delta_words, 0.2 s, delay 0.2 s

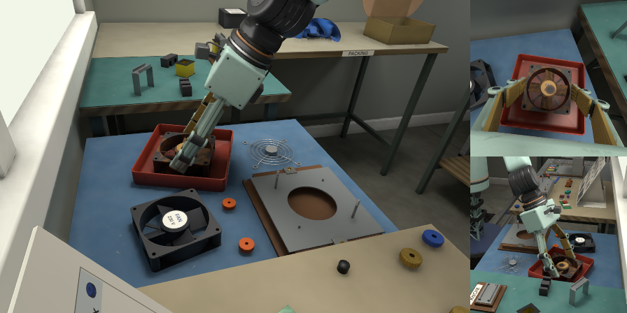R -85 373 573, -49 87 3, 7 0 100, 122. Camera 413, 3 57 82, 100 -6 0

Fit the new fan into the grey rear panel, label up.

R right 1 up 7 near 1 open 11
